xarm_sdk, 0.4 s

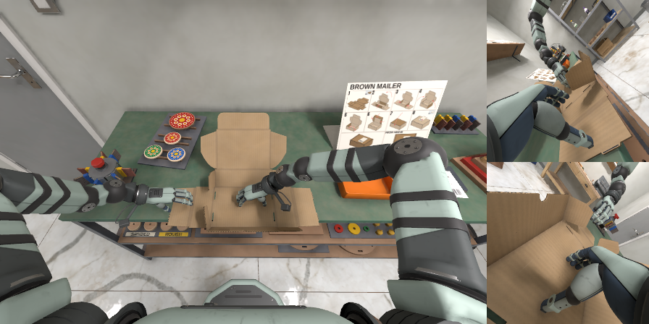R 437 -30 813, -1 3 -100, 1 100 3, 79, tips 14 -9 103, 17 83 106, 4 82 104, -10 84 102. L 410 227 851, 6 -35 -93, -16 92 -36, 77, tips 13 6 105, 18 -84 105, 4 -84 105, -11 -85 102. Base. Head 0 52. Camera 126 2 1469, 61 0 -79, 0 -100 0
right.set_servo_cartesian([437.1, -29.9, 813.0, 178.3, -0.4, 179.4])
right.set_gripper_position(829)
right.move_thumb(13.7, -8.8, 103.3)
right.move_index(17.5, 82.7, 105.8)
right.move_middle(3.9, 81.9, 104.4)
right.move_ring(-10.4, 83.9, 102.1)
left.set_servo_cartesian([409.9, 226.6, 851.1, -159.0, 0.0, -170.3])
left.set_gripper_position(815)
left.move_thumb(12.7, 5.7, 104.5)
left.move_index(18.1, -84.1, 105.1)
left.move_middle(3.8, -84.2, 104.7)
left.move_ring(-10.9, -85.3, 102.3)
base.move(0.0, 0.0, 0.0)
head.move(0.1, 52.1)

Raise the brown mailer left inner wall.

right.set_servo_cartesian([435.1, -33.8, 798.4, 178.2, -1.0, 179.4])
right.set_gripper_position(670)
right.move_thumb(12.7, -3.7, 104.8)
right.move_index(17.4, 81.9, 105.8)
right.move_middle(3.6, 82.8, 105.4)
right.move_ring(-10.4, 83.7, 102.2)
left.set_servo_cartesian([344.0, 248.5, 841.7, -145.7, -0.5, -160.7])
left.set_gripper_position(817)
left.move_thumb(12.7, 5.9, 104.5)
left.move_index(17.5, -84.2, 104.6)
left.move_ring(-10.3, -85.0, 102.0)
base.move(-0.1, 0.0, 0.0)
head.move(0.1, 52.0)
